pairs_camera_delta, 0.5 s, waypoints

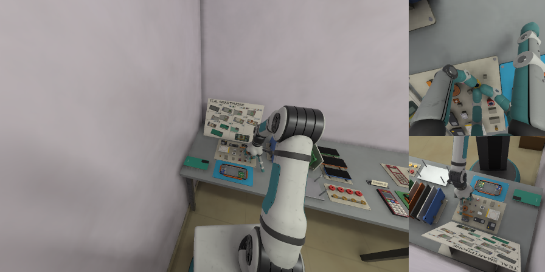R 320 156 938, 0 72 69, -99 9 -10, 11, tips 0 -14 133, 107 -35 134, 8 11 133, -8 11 133, -102 -33 138. Base. Camera 780, 0 -73 -69

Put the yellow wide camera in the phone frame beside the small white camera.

position x=-73 y=+53 z=-55 rotation rx=+0.1 ry=+14.3 rz=+13.2 grip=-11 thumb thumb_x=+0 thumb_y=+3 thumb_z=-2 index index_x=-1 index_y=+0 index_z=+0 middle middle_x=-1 middle_y=-1 middle_z=-1 ring ring_x=+0 ring_y=-3 ring_z=-3 little little_x=-4 little_y=-1 little_z=-4 | base forward=+0 left=+0 turn_left=+0.0
